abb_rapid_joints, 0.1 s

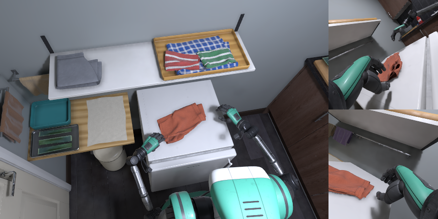R joints 15 45 -11 117 52 -29 11, 567 -176 119, 52 45 -72, 74 19 65, 36, tips 15 21 124, 21 72 125, 4 73 125, -12 73 122, -28 74 109. L joints 6 16 19 110 87 -75 -62, 475 209 52, 36 -54 -76, -43 63 -65, 36, tips 15 -21 125, 21 -73 126, 4 -72 126, -13 -73 122, -28 -75 109. Torso joints 237. Base. Camera 18 328 1360, 45 -12 -88, -19 -98 4
T_ROB_R: MoveAbsJ [14.9,45.0,-10.6,117.1,51.7,-29.3,10.7], vmax, fine, tool0;
T_ROB_R: g_MoveTo 36.4;
T_ROB_R: Set_thumb [15.2,21.1,124.3];
T_ROB_R: Set_index [21.0,72.5,125.4];
T_ROB_R: Set_middle [3.6,72.6,124.8];
T_ROB_R: Set_ring [-12.3,72.8,121.5];
T_ROB_R: Set_little [-28.0,74.3,108.9];
T_ROB_L: MoveAbsJ [5.8,16.5,18.8,110.3,86.6,-75.2,-61.6], vmax, fine, tool0;
T_ROB_L: g_MoveTo 36.4;
T_ROB_L: Set_thumb [14.7,-21.2,124.8];
T_ROB_L: Set_index [21.3,-72.7,125.6];
T_ROB_L: Set_middle [3.7,-72.4,125.6];
T_ROB_L: Set_ring [-12.6,-72.6,121.9];
T_ROB_L: Set_little [-27.8,-74.7,109.0];
Set_torso [237.4];
Set_base [0.0,0.0,0.0];

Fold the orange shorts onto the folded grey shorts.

T_ROB_R: g_MoveTo 36.8;
T_ROB_R: Set_thumb [15.2,20.9,124.2];
T_ROB_R: Set_index [21.0,73.0,125.4];
T_ROB_R: Set_middle [3.7,72.6,124.8];
T_ROB_R: Set_ring [-12.8,72.1,122.1];
T_ROB_R: Set_little [-28.1,74.2,109.2];
T_ROB_L: MoveAbsJ [5.9,17.7,20.6,110.0,88.2,-76.6,-61.4], vmax, fine, tool0;
T_ROB_L: g_MoveTo 36.2;
T_ROB_L: Set_thumb [14.8,-21.6,124.7];
T_ROB_L: Set_index [21.1,-72.2,125.7];
T_ROB_L: Set_middle [3.8,-71.8,125.7];
T_ROB_L: Set_ring [-12.6,-72.3,121.7];
T_ROB_L: Set_little [-27.8,-74.4,108.8];
Set_base [0.0,0.1,0.0];
